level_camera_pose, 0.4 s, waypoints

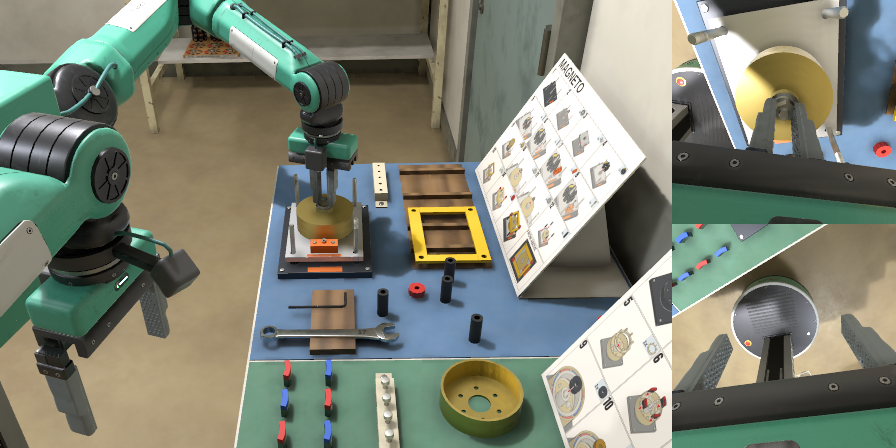R -203 446 427, 0 100 0, -31 0 -95, 110. L -35 642 1025, 0 100 0, 94 0 -33, 16. Base. Camera 731, -1 57 82, 100 2 0
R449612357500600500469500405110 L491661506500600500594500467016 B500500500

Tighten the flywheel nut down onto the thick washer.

L491660506500600499529499404000
